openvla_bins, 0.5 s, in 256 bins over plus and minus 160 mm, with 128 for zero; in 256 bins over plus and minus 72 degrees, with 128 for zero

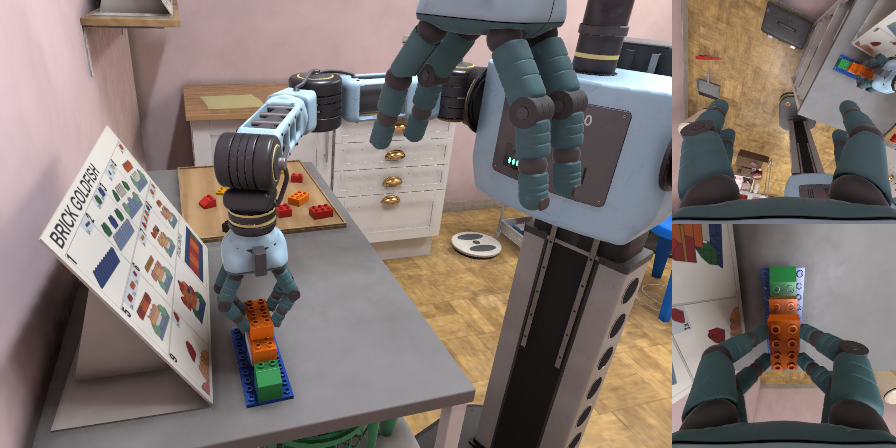R -109 123 683, -2 90 44, 95 -12 29, 25, tips 19 -20 130, 19 21 131, -19 21 131, -19 -20 131. L 90 -50 344, -4 89 45, -61 -38 70, 112, tips 19 66 131, 19 -66 131, -19 -66 131, -19 66 131. Base. Camera 511, 4 -89 -45

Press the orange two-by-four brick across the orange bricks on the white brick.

128 132 129 128 127 128 23 128 127 128 128 128 127 128 128 127 128 128 128 128 128 128 128 128 128 255 128 128 128 128 128 128 128 128 128 128 128 128 128 128 128
